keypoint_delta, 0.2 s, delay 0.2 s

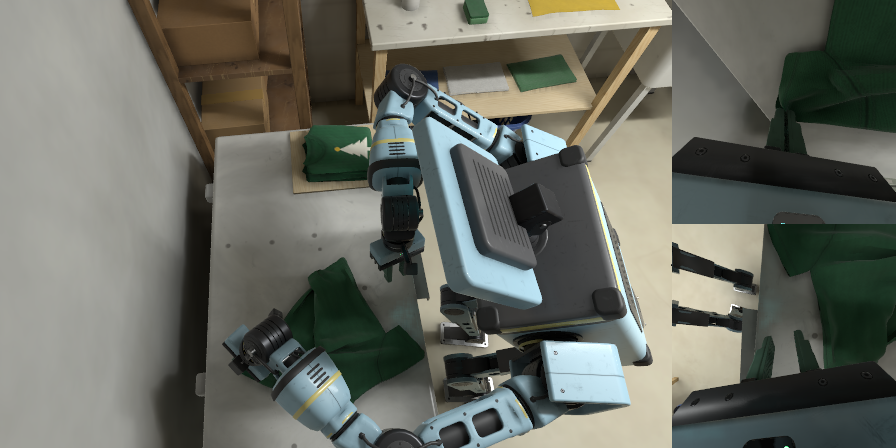R 113 994 407, 4 98 -21, -90 -6 -44, 29. L -248 1049 214, -47 88 -4, 68 34 -65, 2. Base. Camera 1940, -2 88 48, 100 3 0

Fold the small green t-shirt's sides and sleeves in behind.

R474494554501501516495506530 L500500500497499503503502497 B500500500
